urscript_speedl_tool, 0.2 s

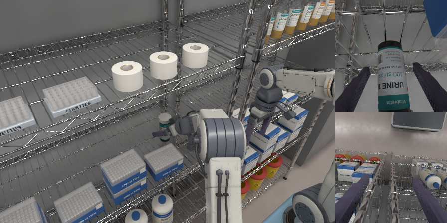R 314 588 612, 0 100 0, -81 0 -58, 80. L -14 668 737, -50 64 58, -76 0 -65, 80. Camera 711, 0 61 79, 100 -1 0

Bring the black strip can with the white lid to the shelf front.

speedl(in_tool([0.000, 0.000, 0.000, 0.00, 0.00, 0.00]), a=5) # right
rq_move(0) # right
speedl(in_tool([0.000, 0.000, 0.000, 0.00, 0.00, 0.00]), a=5) # left
rq_move(128) # left
